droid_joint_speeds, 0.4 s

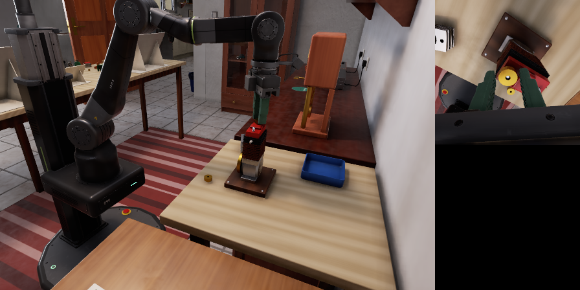R joints -18 37 48 0 94 -25, 636 121 192, 0 0 -100, 68 -73 0, 31. Torso joints 258. Base. Camera 871 -540 448, -43 78 -45, 87 49 2

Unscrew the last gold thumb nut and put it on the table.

[0.00, 0.00, 0.00, 0.01, -0.01, 1.96, 0.72, 0.000, 0.000, 0.000, 0.000]
